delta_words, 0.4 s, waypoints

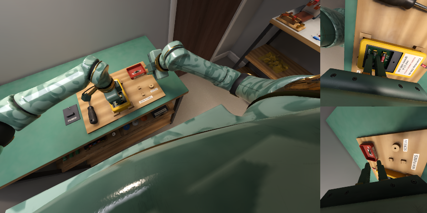R -58 412 382, -52 75 42, 30 62 -72, 20. L -211 477 247, 0 100 0, -50 0 87, 9. Camera 536, 0 91 41, 100 0 0

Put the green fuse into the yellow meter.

R right 0 L down 13 close 9
